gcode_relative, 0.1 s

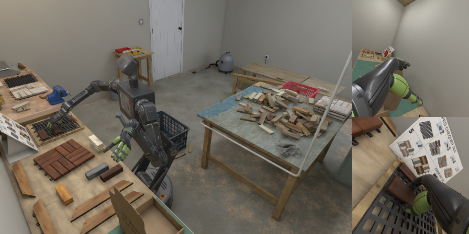R 552 -468 48, 18 -22 -96, 98 14 15, 42, tips 15 19 124, 24 75 126, 7 75 125, -10 43 56, -22 42 51. L 391 500 414, 92 20 -34, 8 -94 -34, 96, tips 15 12 123, 21 -106 124, 4 -106 125, -13 -107 122, -28 -104 102. Base. Camera 589 1326 1126, -48 -69 -54, -83 56 1

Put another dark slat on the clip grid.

T1 G91 G1 X0.2 Y-1.0 Z-1.6 A-1.0 B-0.4 C0.0 S27.0
T2 G91 G1 X0.3 Y0.1 Z-0.1
